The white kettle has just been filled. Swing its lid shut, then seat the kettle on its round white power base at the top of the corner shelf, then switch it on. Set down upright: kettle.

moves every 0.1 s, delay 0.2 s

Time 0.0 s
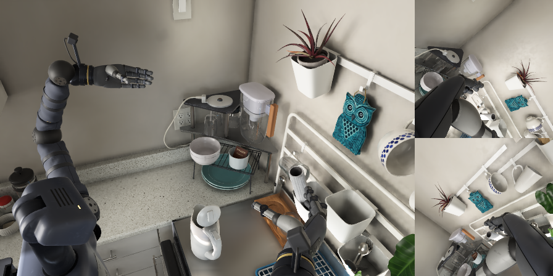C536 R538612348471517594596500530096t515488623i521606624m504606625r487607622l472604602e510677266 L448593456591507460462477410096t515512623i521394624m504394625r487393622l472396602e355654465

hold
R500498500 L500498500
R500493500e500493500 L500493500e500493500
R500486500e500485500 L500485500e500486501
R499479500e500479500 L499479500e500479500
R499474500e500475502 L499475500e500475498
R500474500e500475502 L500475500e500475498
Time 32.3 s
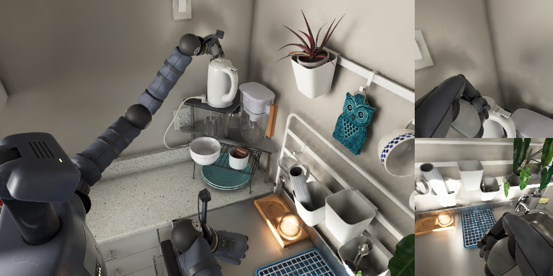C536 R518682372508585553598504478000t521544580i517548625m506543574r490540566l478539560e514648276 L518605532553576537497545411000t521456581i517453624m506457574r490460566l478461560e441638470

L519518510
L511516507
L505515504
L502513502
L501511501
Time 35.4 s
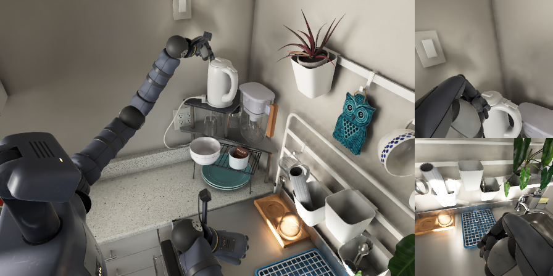C536 R518682372508585553598504478000t521544580i517548625m506543574r490540566l478539560e514648276 L506603525553576537497546411000t521456580i517453624m506457574r490460566l478461560e431643476

hold
hold
hold
hold
hold
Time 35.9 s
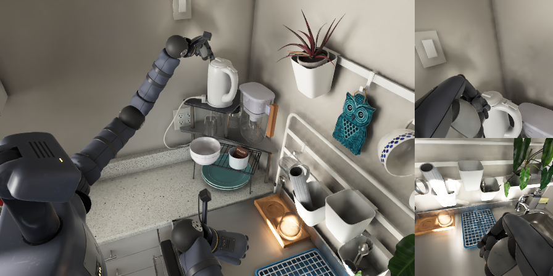C536 R518682372508585553598504478000t521544580i517548625m506543574r490540566l478539560e514648276 L505603525553576537497546411000t521456580i517453624m506457574r490460566l478461560e431643476

hold
hold
hold
hold
hold
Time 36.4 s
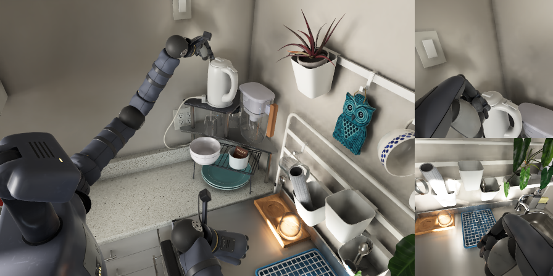C536 R518682372508585553598504478000t521544580i517548625m506543574r490540566l478539560e514648276 L505603525553576537497546411000t521456580i517453624m506457574r490460566l478461560e431643476

done
